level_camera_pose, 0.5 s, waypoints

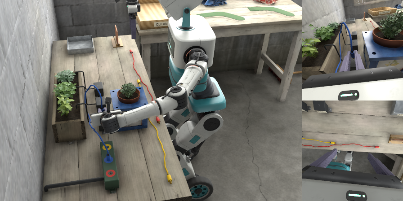R -100 837 1818, 0 100 0, -12 0 99, 128. L -221 983 1265, -26 42 87, 96 -1 29, 15. Base. Camera 1084, 0 59 81, 100 -1 0
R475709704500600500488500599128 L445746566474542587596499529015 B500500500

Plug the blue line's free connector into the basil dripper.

L445748566474540588596500529000
